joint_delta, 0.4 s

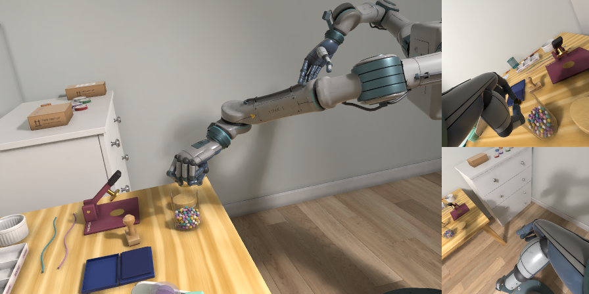R joints 154 69 50 141 75 72 -75, 421 -88 282, 9 71 -70, 77 -50 -40, 93, tips 15 -10 122, 21 103 119, 4 105 123, -13 105 119, -28 101 98. L joints 93 40 69 63 22 72 -110, 751 382 108, 24 22 -95, -68 -66 -33, 0, tips 18 -34 104, 19 -60 105, 7 -33 74, -8 -29 68, -17 -31 60. Torso joints 734. Camera 458 1170 493, 22 -92 -33, -97 -20 -11

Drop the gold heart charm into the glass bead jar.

L500500500500500500500506t500505502i499495501m500500501r500500501l500500501
